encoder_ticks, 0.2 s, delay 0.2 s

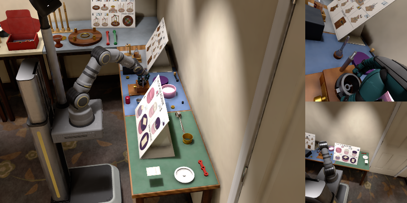R joints -33 35 6 97 22 13 -14, 458 360 76, -13 14 -98, 82 57 -2, 53, tips 12 6 104, 20 71 105, 5 72 105. Torso joints 486. Base. Camera 269 -1394 1275, 12 78 -62, 99 -15 0
1676,2445,2113,3150,2294,2197,1884,53,12,6,104,20,71,105,5,72,105,486,0,0,2048

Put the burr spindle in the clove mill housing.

1660,2416,2092,3139,2285,2237,1904,53,12,6,104,20,72,105,5,73,105,487,0,0,2048
